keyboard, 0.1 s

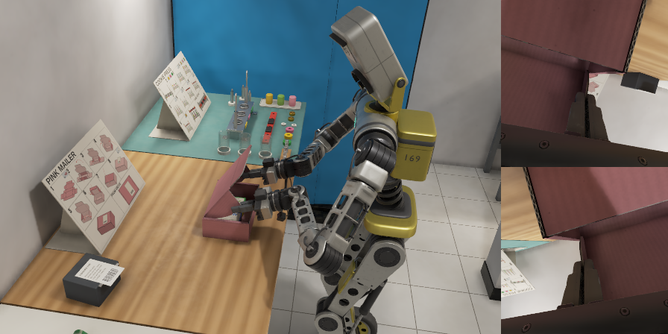R 13 976 1535, -93 31 19, -22 -5 -97, 2. L -18 977 1332, -95 31 9, -8 5 -100, 2. Base. Camera 1099, 2 52 85, 100 -3 0

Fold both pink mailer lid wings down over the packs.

R> d2 f6 w1 i1 q1 j3 x2 L> d1 f6 s2 k1 e1 j3 x2
